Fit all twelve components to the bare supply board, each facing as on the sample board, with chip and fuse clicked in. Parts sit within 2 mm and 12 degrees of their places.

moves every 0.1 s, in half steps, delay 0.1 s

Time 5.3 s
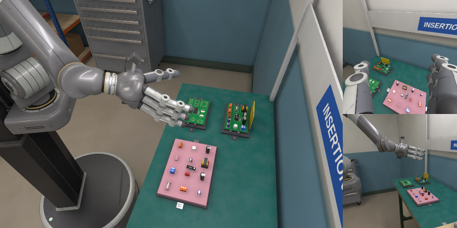C546 R500608375594532513512503401152t500408676i530590678m500590678r470590678e375517405

hold
R500494500
R500480500e498482501
R500464500e500464500
R500456500e500458500
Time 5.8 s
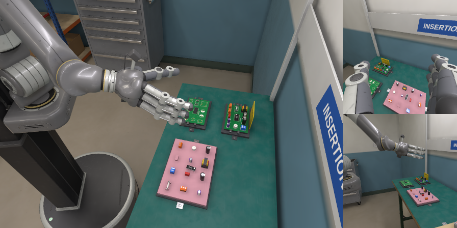C546 R500604375594532513512503401152t500408676i530590678m500590678r470590678e374516405

R500456500e498458501
R500462500e504460498
R500478500e507468496
hold
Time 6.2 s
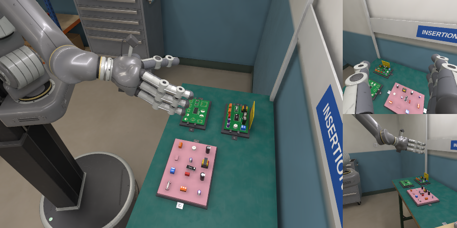C546 R500595375594532512512503401152t500408676i530590678m500590678r470590678e374506405

hold
hold
hold
hold
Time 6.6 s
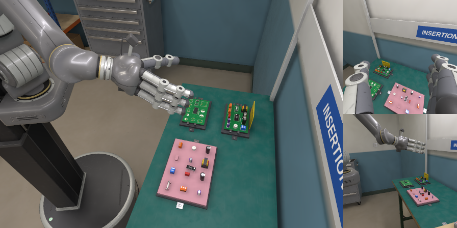C546 R500595375594532512512503401152t500408676i530590678m500590678r470590678e375505405

Ri500502499r500502499
Ri500510495r500510495
Ri500520490r500520490
Ri500523487r500523487
Ri500524484r500524484
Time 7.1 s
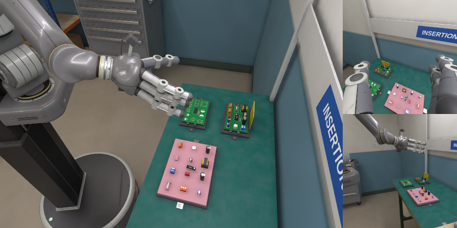C546 R500595375594532512512503401152t500408676i530604672m500590678r470604672e375505405

hold
Ri500510492r500510492
hold
hold
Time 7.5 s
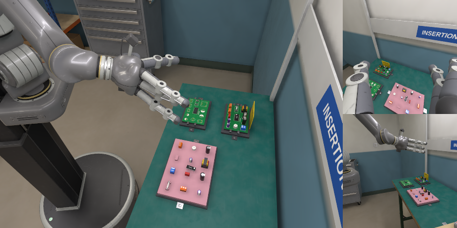C546 R500595375594532512512503401152t500407676i530623658m500590678r470623658e375505405

Rt500498497m500499499
Rt500500499m500485504
Rt500524508m500479506
Rt500531510m500479505
Rt500529508m500478504
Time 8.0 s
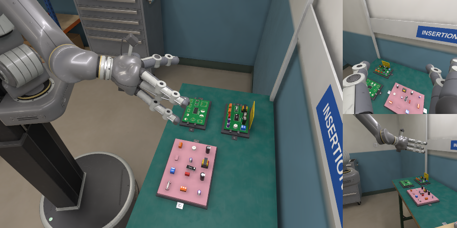C546 R500595375594532513512503401145t500410676i530624657m500579681r470624657e375505405

Rt500519504m500478503
Rt500512501m500478501
Rt500510500m500482500
Rt500509499m500487499
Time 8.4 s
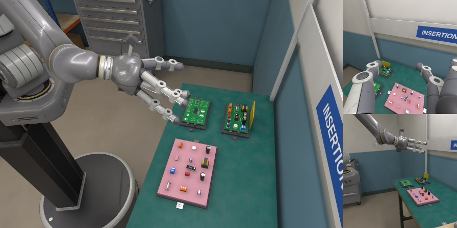C546 R500595375594532513512503401090t500439685i530624657m500552686r470624657e375505405

Rt500511498m500490498
Rt500513498m500493498
Rt500514497m500494498
Rt500514496m500494497
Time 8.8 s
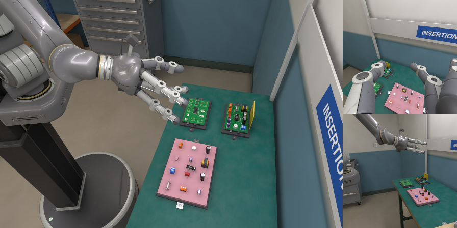C546 R500595375594532513512503401063t500451683i530624657m500537684r470624657e375505405

R500502500t500513495m500494497
R501508502499498503500t500512495m500494497
R503518505499496507500t500508496m500495497
R504528509500494509500
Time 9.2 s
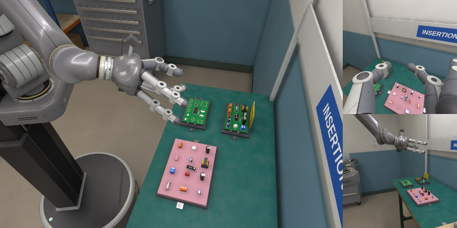C546 R500596375594533513513503401040t500467678i530624657m500530680r470624657e376505404

R503536512499492512500
R503546512498490514500
R502554513497488517500
R500560513498486519500
